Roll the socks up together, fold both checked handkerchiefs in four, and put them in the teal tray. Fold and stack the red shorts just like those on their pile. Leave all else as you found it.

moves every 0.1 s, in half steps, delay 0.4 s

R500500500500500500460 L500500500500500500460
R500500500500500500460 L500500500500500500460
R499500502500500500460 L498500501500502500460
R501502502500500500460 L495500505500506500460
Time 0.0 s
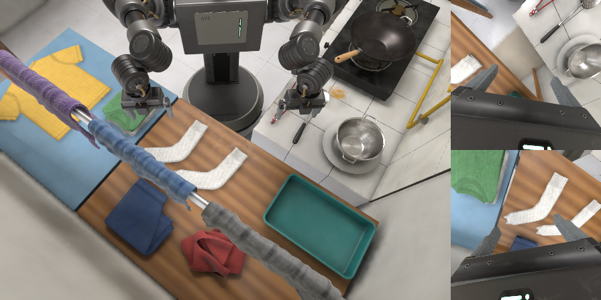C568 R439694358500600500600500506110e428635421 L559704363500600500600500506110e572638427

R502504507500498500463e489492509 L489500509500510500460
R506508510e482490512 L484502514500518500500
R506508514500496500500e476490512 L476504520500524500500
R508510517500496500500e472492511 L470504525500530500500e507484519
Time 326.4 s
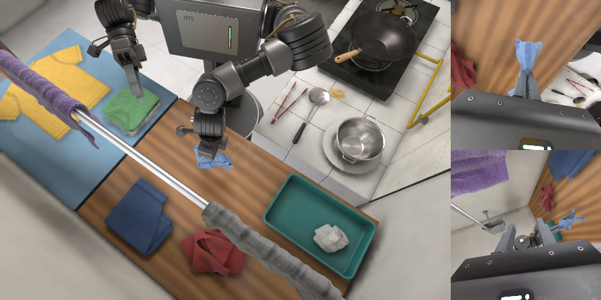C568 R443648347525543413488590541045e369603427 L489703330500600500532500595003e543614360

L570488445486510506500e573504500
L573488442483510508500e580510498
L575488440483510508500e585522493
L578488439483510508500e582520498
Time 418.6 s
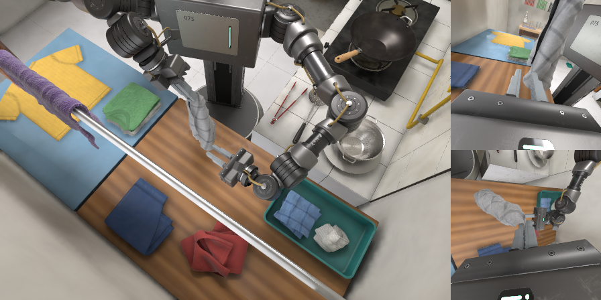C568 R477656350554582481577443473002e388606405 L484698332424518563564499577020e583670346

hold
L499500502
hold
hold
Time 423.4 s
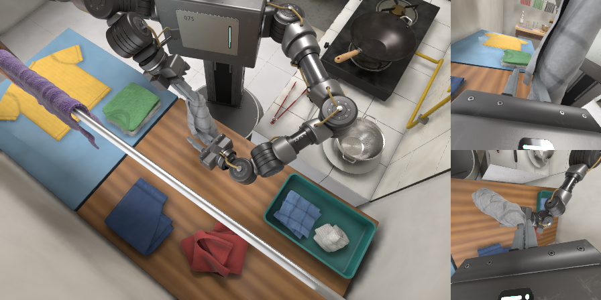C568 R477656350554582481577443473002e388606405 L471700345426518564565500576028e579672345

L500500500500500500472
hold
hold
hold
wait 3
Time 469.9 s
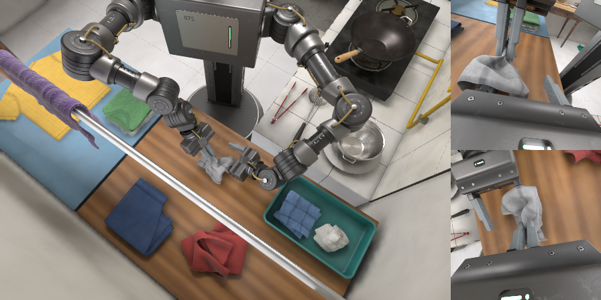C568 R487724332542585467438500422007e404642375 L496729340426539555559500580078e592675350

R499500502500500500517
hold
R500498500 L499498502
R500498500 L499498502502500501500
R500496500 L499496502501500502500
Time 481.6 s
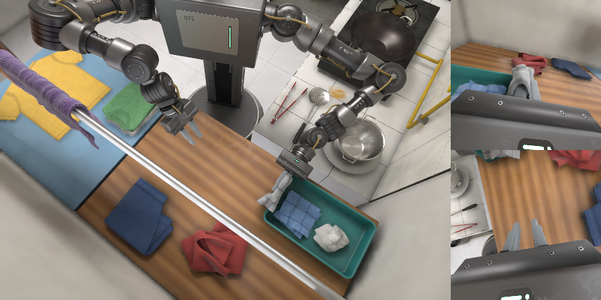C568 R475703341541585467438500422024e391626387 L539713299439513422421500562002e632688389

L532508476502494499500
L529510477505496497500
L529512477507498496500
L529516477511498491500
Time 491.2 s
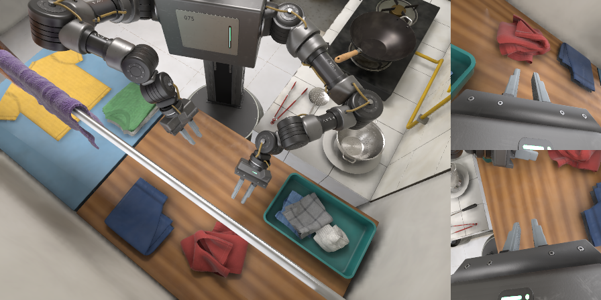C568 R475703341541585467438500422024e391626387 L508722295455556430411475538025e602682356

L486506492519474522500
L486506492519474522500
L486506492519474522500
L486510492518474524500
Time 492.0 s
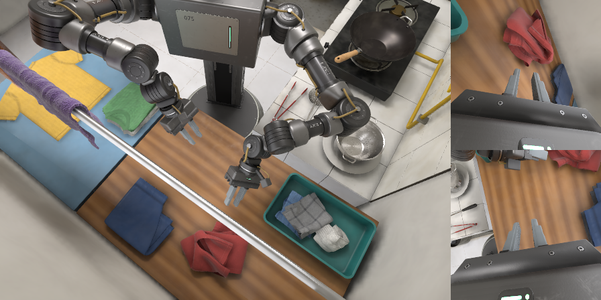C568 R475703341541585467438500422024e391626387 L502725291462561431419441493025e591683350

L488520484514472523500
L490520483514472523500
L490522485514472523500
L492522485514472523500
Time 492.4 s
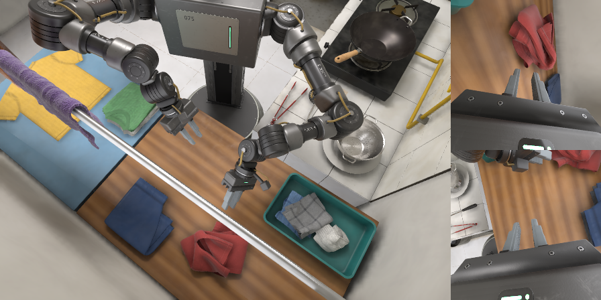C568 R475703341541585467438500422024e391626387 L500728289464564432433431471025e586686348

L492520485512474522500
L492518485513476520500
L493514488510480515500
L494510492507484512500
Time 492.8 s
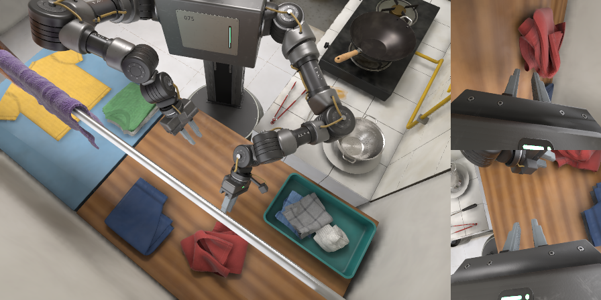C568 R475703341541585467438500422024e391626387 L498732286467565431452426453025e582690347

L497506497504490507500
hold
L500500500
hold
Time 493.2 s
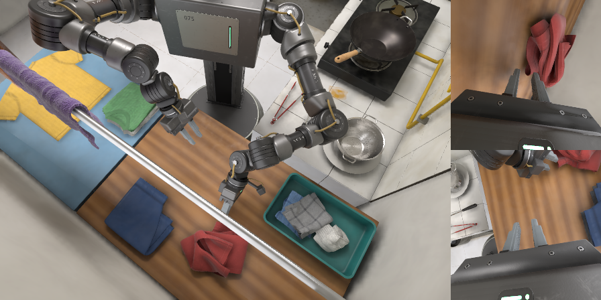C568 R475703341541585467438500422024e391626387 L496736283469567432468426442025e579692347

hold
L499500498
hold
L498502493
L495502488
L492504483
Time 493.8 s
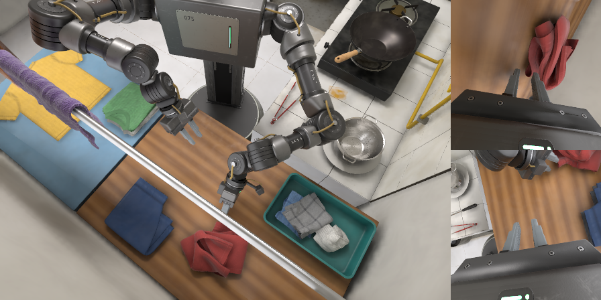C568 R475703341541585467438500422024e391626387 L496736283470567432473426439025e578693347

L491502481
L491502481
L493500481
L493500481
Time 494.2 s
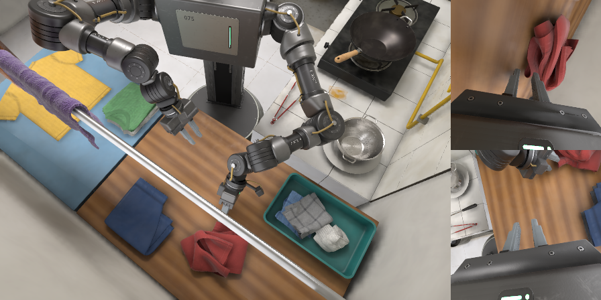C568 R475703341541585467438500422024e391626387 L495737281470567432473426439025e576694346

L491498481
L492500483
L494500486e493492496
L496500491
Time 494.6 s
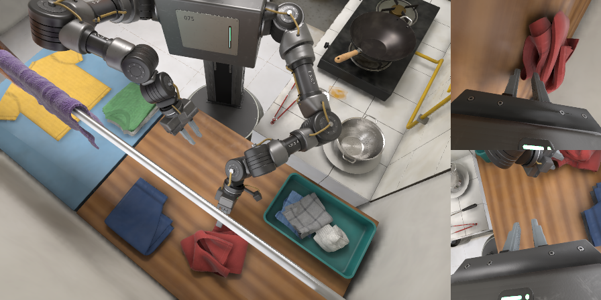C568 R475703341541585467438500422024e391626387 L493737277470567432473426439025e574693346

L497498495
L499500498
hold
hold
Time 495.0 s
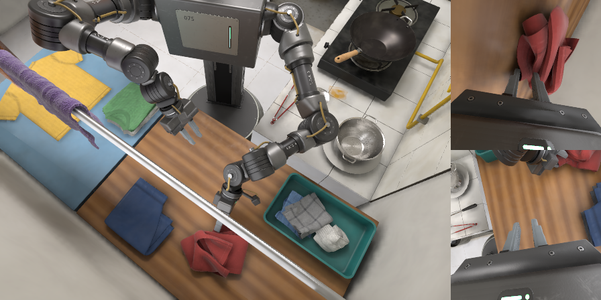C568 R475703341541585467438500422024e391626387 L492737274470567432473426439025e572693345

hold
L500500500500500500490
L500500500499500502490
L498498499498500501490
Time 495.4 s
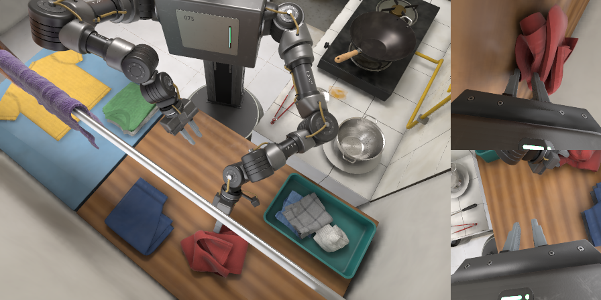C568 R475703341541585467438500422024e391626387 L492737273470567432473426439025e571692345

L499498498495500503500
L499498496493498502497
L499500496493498502500
L497498495493500504500
L497498495493500504500
L499498496493500504500
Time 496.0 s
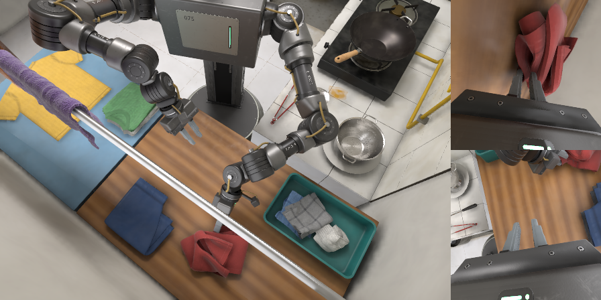C568 R475703341541585467438500422024e391626387 L492737273469565431474424440012e572693345

L499498498493500502500
L499500498
hold
hold
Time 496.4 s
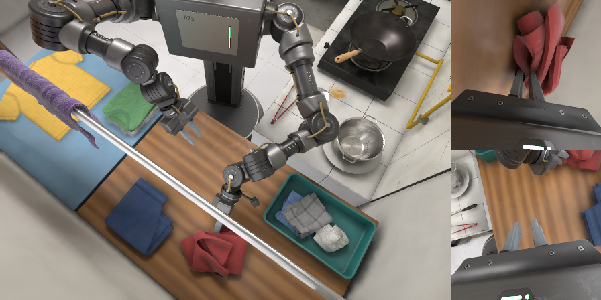C568 R475703341541585467438500422024e391626387 L491737272468561427476421444012e574695346

hold
L500498500500500500494
L500498500500500500494
L500498500500500500494
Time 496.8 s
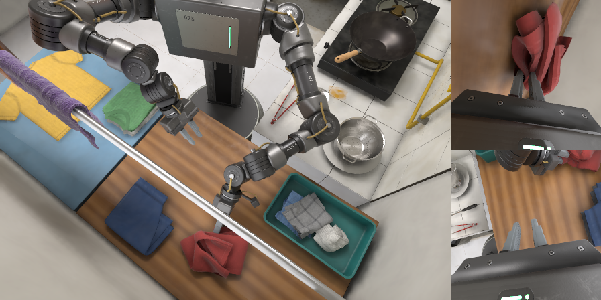C568 R475703341541585467438500422024e391626387 L491737271468559426477419446012e574695346

hold
L500500500500500500495
hold
hold
hold
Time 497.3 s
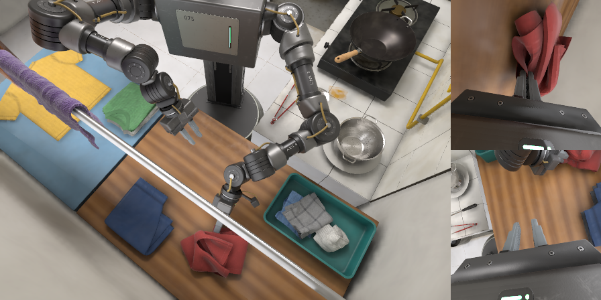C568 R475703341541585467438500422024e391626387 L491737271468559426477419446003e574695346

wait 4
R500500500500500500506
R499500502 L499498502
R499500504499500498500 L501496504501502498500
L502492507
R498500506497502497500 L505486512501504496500
R500498508497502497500 L506482514502506494500
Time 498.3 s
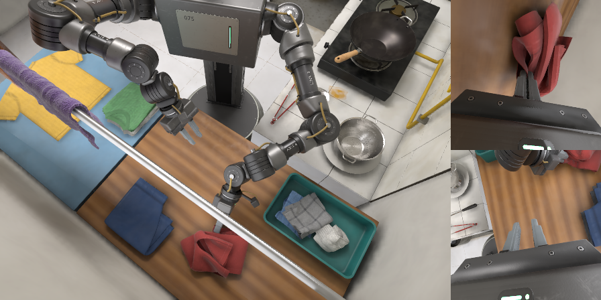C568 R475703341541585467438500422026e391626387 L491737271468559426477419446002e574695346

R499498510497500497500 L510478515502506492500
R499498512495500495500 L510478517503506490500
R497500512495502495500 L510474517503508490500
R497500512495502495500 L510474517503510488500
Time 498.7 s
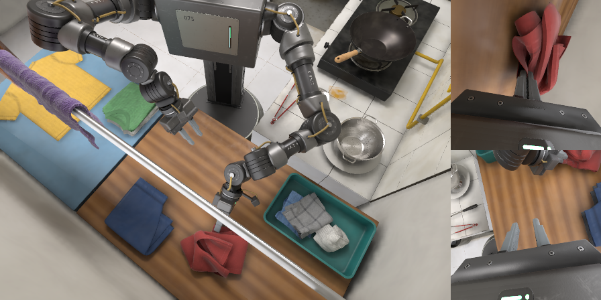C568 R475703342542584466437500422030e390627387 L491735273468560427475420446002e575694346

R498498508 L507480512
R499498504499500498500
hold
L500500500
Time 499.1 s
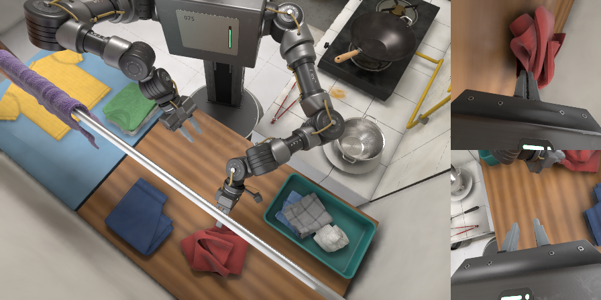C568 R474703344545581463437499423030e386628388 L493730276468563429467422446002e577689346

hold
hold
R499500502 L501496502501502498500
R499500502498500499500 L503492503499504496500
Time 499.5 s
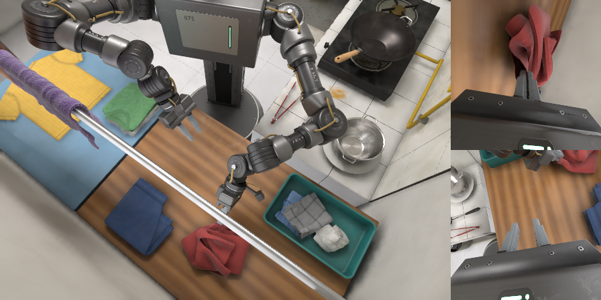C568 R474703345546580462436500423030e385628388 L494729277468564431464424446002e577688345

L506484508500508494500
R499498504497500497500 L511474513499512489500
R498496508495502495500 L515464519501516484500
R495496509494502492500 L517454521500520479500
R496496507494502492500 L518448524500522477500
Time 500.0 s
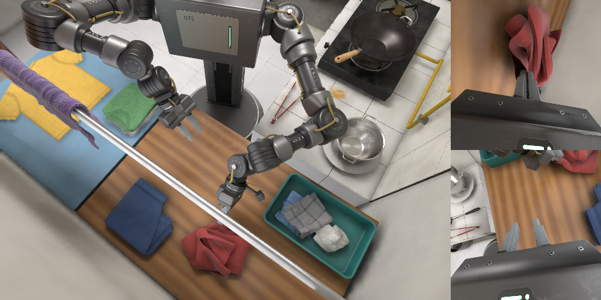C568 R474703345546580461436499423030e385628388 L495728278468565431462424447002e577687345

R496496507494502492500 L520446524501524475500
R496496507493502494500e488506505 L522446525501524475500e510438501
R496494507495502495500e485500508 L522446525498524477500e513424504
R496494507495502495500e485500508 L520442524498524477500e514412508
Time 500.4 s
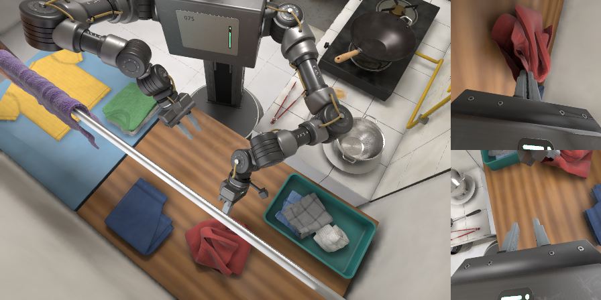C568 R473702346548577459436499423030e382630389 L497721281467568434448429453002e579679345

R498494508495500495500 L518442524500526477500e513414512
R498494508495500495500 L514442525500526479500e507420512
R498494506495502495500 L510442522500526479500e506420516
R500494508495502495500 L510442522500526479500e505418520
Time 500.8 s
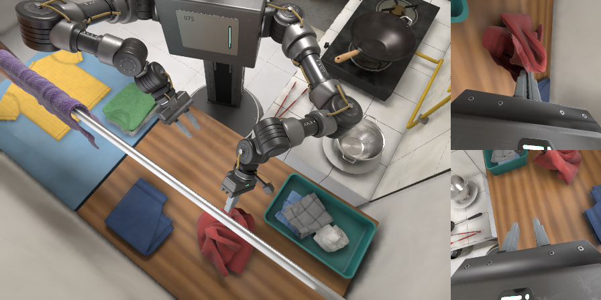C568 R473701347551573455435499424030e379630391 L502710286468573439430438463002e582665346

R500494508495502495500 L510440522500528479500e503430519
R500494508495500495500 L508440523499528481500e502430523
R498494506495500495500 L509440521499528481500e499432525
R498494506495502495500 L509440521497526481500e496428528
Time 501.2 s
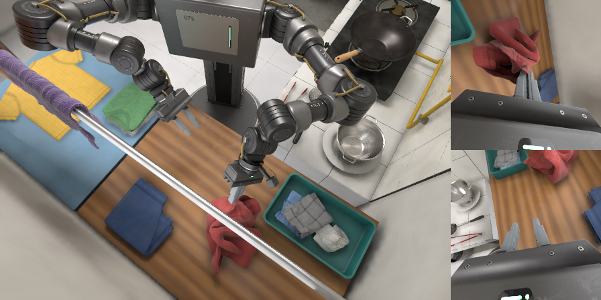C568 R472700349553570452434499425030e377631391 L504699290469577444417450477002e583649349

R498492506495502495500 L509438521497526481500e495424532
R500492506 L510440524497526481500e492424535
R498492506497500495500 L510440522499526481500e491436533
R500494506495502495500 L509440521499528481500e486438534
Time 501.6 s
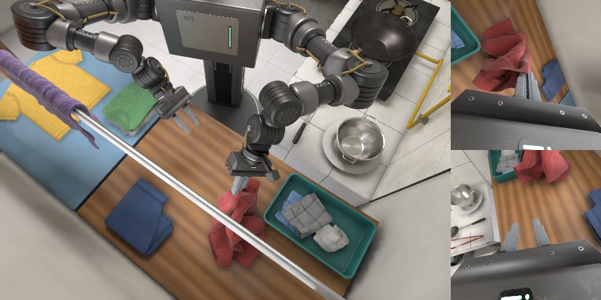C568 R472699350555567450434499425030e375632392 L506689294469580449409460492002e583639352

R498496506495502495500 L504440522499526481500e484440533
R499494504495502495500 L500440523501526484500e483446531
R499494504 L497438524500524485500e481450532
R499494504497500497500 L498438522500524485500e477446537
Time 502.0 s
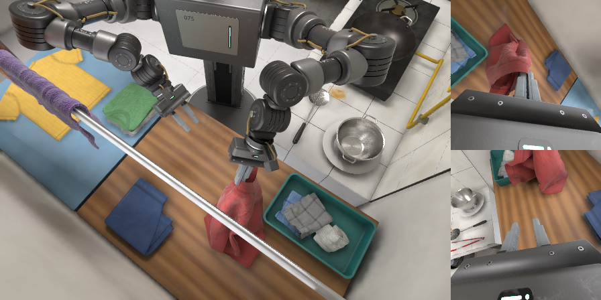C568 R472698351557563448433500426030e373633393 L508676299471584454404473511002e582623360

R499496504495500496500 L498438522500524485500e475448537
R499496504495502495500 L495440524499524487500e474452534
R499496504495502495500 L493440523499524487500e470450539
R501494504497500495500 L496440522499524487500e465452542
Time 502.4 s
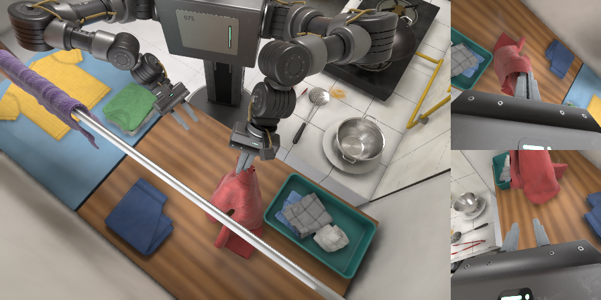C568 R472697352558560445432500427030e372634393 L508664303472587458405484528002e578612367

R501494504497500495500 L498440522499524487500e464458538
R499496504497502497500 L498444522499522487500
R499496502497502497500 L497452518501518490500
R499498502497500497500 L498464514500514492500
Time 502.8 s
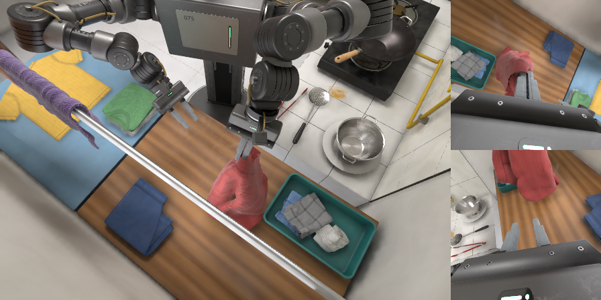C568 R472696352560556443431500427030e370636394 L508652308474589463410492543002e572602374

L498476508500510494500
L499486504
L499494502501502498500
L501498502500502500500
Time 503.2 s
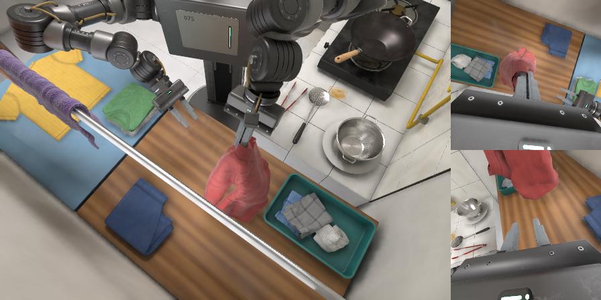C568 R472695353561554442431500428030e369637394 L507642312476591466417498555002e566596379

hold
hold
hold
hold
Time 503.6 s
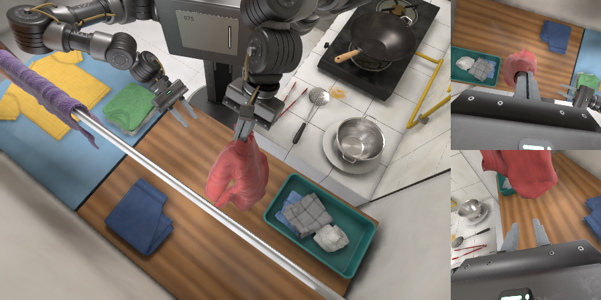C568 R471695353561553442431500427030e369637394 L507640312477592467419500558002e564595380

hold
hold
hold
hold
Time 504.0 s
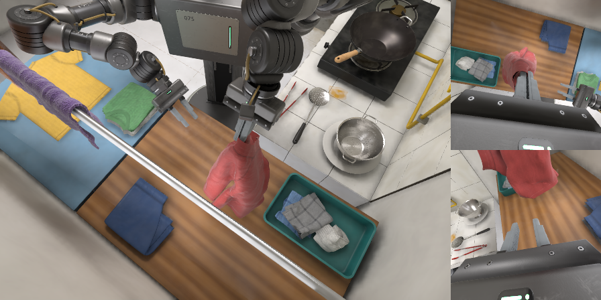C568 R472695353561553442431500427030e369637394 L507640312476591467419500559002e564595380

hold
hold
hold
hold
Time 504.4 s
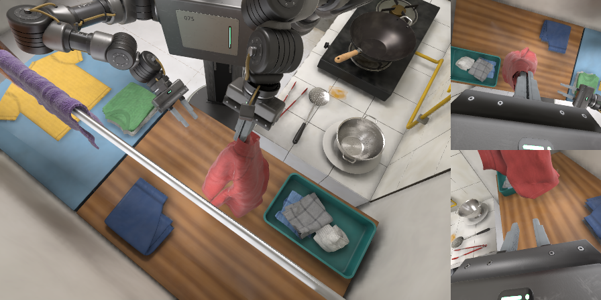C568 R472695353561553442431500427030e369637394 L507640312476591467419500559002e564595380

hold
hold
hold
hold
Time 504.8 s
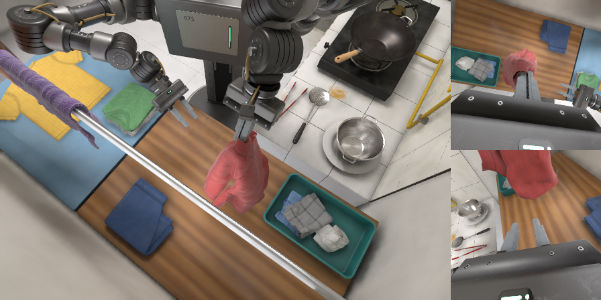C568 R472695353561553442431500427030e369637394 L507640312476591467419500559002e564595380

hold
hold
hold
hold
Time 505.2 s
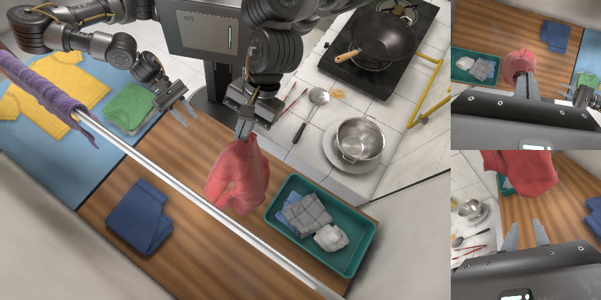C568 R472695353561553442431500427030e369637394 L507640312476591467419500559002e564595380

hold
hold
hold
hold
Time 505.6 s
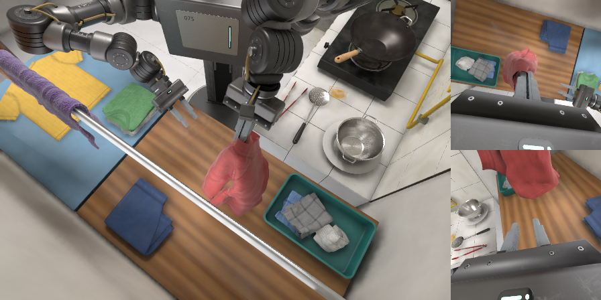C568 R472695353561553442431500427030e369637394 L507640312476591467419500559002e564595380

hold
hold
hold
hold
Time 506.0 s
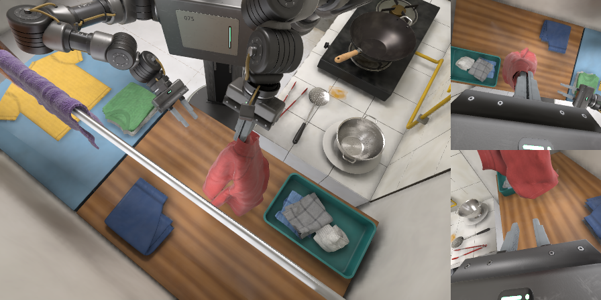C568 R472695353561553442431500427030e369637394 L507640312476591467419500559002e564595380

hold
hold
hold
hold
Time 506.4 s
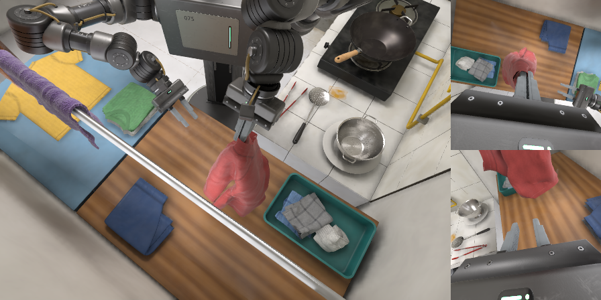C568 R472695353561553442431500427030e369637394 L507640312476591467419500559002e564595380

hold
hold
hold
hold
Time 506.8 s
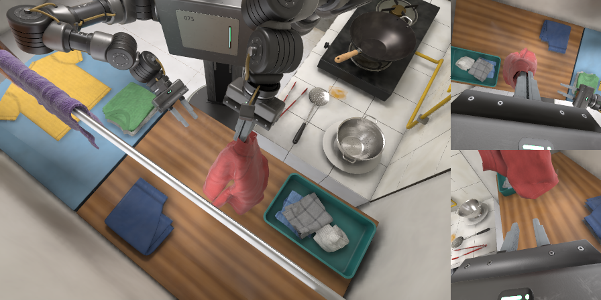C568 R472695353561553442431500427030e369637394 L507640312476591467419500559002e564595380

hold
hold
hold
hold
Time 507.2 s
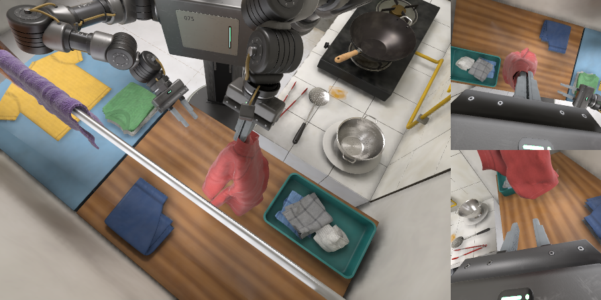C568 R472695353561553442431500427030e369637394 L507640312476591467419500559002e564595380

R500498500
L500498500500498500500
R502496501498502499500 L500498500501494502500
R504494499497502497500 L502500501501490502500
R505490497497502497500 L502500501503486505500
